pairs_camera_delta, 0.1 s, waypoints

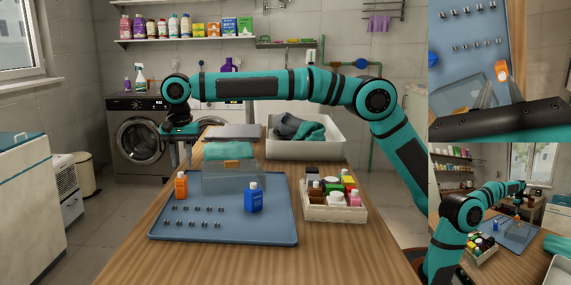R -98 60 1026, 4 96 29, -100 1 8, 33. Base. Camera 1293, -3 -96 -29

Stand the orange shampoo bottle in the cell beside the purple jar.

position x=-6 y=+6 z=+3 rotation rx=-0.2 ry=+0.6 rz=+0.9 | base forward=+0 left=+1 turn_left=+0.0
